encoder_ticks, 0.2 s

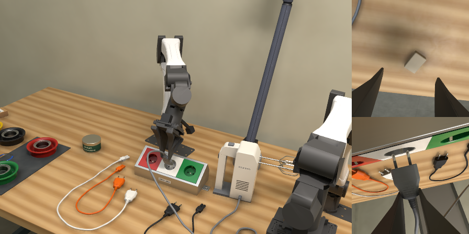R joints 41 -32 136 40 110 28, 269 -171 111, 64 10 -76, -12 99 4, 24. L joints 0 25 73 82 90 4, 400 295 129, 1 0 -100, -7 100 0, 75. Camera 1084 383 746, -75 -48 -45, -56 83 4
2513,1681,3594,2504,3300,2368,24,2052,2327,2875,2981,3075,2098,75

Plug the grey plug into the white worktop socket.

2517,1674,3610,2497,3303,2373,14,2052,2327,2875,2981,3075,2098,75
